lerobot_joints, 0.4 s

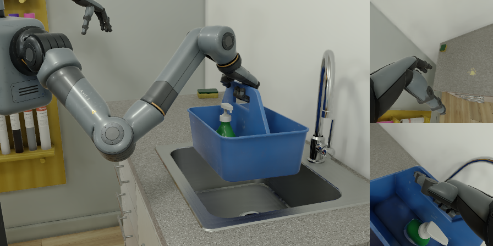R joints -4 47 37 115 50 -97 13, 433 -560 370, -4 9 -100, 94 -32 -6, 0, tips 95 67 74, 25 45 64, 6 40 64, -13 34 57. L joints 102 84 -74 109 -92 77 -130, 528 155 530, 0 0 -100, -100 0 0, 96, tips 17 13 122, 29 -106 123, 6 -107 125, -18 -107 121. Torso joints 738. Camera -530 -1178 716, 72 61 -32, 64 -77 -1
{"right_j1.pos": -3.6, "right_j2.pos": 47.3, "right_j3.pos": 37.5, "right_j4.pos": 115.4, "right_j5.pos": 50.4, "right_j6.pos": -97.2, "right_j7.pos": 13.3, "right_grip.pos": 0, "right_thumb_x.pos": 94.8, "right_thumb_y.pos": 66.6, "right_thumb_z.pos": 74.2, "right_index_x.pos": 25.0, "right_index_y.pos": 45.0, "right_index_z.pos": 64.4, "right_middle_x.pos": 5.6, "right_middle_y.pos": 40.0, "right_middle_z.pos": 63.9, "right_ring_x.pos": -12.8, "right_ring_y.pos": 34.4, "right_ring_z.pos": 57.2, "left_j1.pos": 102.2, "left_j2.pos": 84.1, "left_j3.pos": -74.2, "left_j4.pos": 109.2, "left_j5.pos": -91.7, "left_j6.pos": 76.5, "left_j7.pos": -129.7, "left_grip.pos": 100, "left_thumb_x.pos": 16.9, "left_thumb_y.pos": 12.6, "left_thumb_z.pos": 122.0, "left_index_x.pos": 29.1, "left_index_y.pos": -106.0, "left_index_z.pos": 123.5, "left_middle_x.pos": 5.6, "left_middle_y.pos": -106.9, "left_middle_z.pos": 124.6, "left_ring_x.pos": -18.0, "left_ring_y.pos": -107.0, "left_ring_z.pos": 121.0, "t1.pos": 737.9}

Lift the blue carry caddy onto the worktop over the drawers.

{"right_j1.pos": -3.3, "right_j2.pos": 47.5, "right_j3.pos": 36.8, "right_j4.pos": 116.2, "right_j5.pos": 50.1, "right_j6.pos": -97.6, "right_j7.pos": 14.2, "right_grip.pos": 0, "right_thumb_x.pos": 82.2, "right_thumb_y.pos": 80.4, "right_thumb_z.pos": 75.8, "right_index_x.pos": 24.9, "right_index_y.pos": 43.8, "right_index_z.pos": 61.6, "right_middle_x.pos": 5.6, "right_middle_y.pos": 41.6, "right_middle_z.pos": 66.9, "right_ring_x.pos": -12.7, "right_ring_y.pos": 35.2, "right_ring_z.pos": 55.3, "left_j1.pos": 102.1, "left_j2.pos": 84.5, "left_j3.pos": -74.2, "left_j4.pos": 109.5, "left_j5.pos": -91.6, "left_j6.pos": 76.4, "left_j7.pos": -129.8, "left_grip.pos": 100, "left_thumb_x.pos": 16.9, "left_thumb_y.pos": 12.6, "left_thumb_z.pos": 122.0, "left_index_x.pos": 29.1, "left_index_y.pos": -106.0, "left_index_z.pos": 123.5, "left_middle_x.pos": 5.6, "left_middle_y.pos": -106.9, "left_middle_z.pos": 124.6, "left_ring_x.pos": -18.0, "left_ring_y.pos": -107.0, "left_ring_z.pos": 121.0, "t1.pos": 738.2}
